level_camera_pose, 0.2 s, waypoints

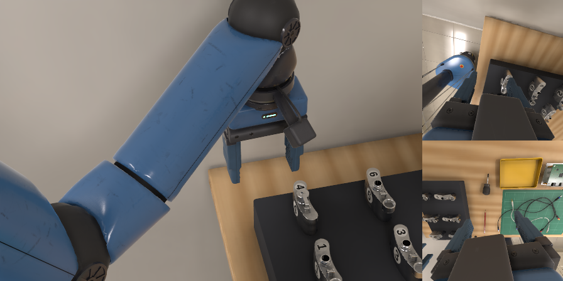R 320 544 327, 0 100 0, 36 0 -93, 94. L 31 645 602, -1 100 0, 97 0 23, 68. Camera 784, -4 71 71, 100 6 0
R580636332500600500536500407094 L508661400499600500597500523068

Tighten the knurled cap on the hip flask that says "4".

L513660398500600500582500557068
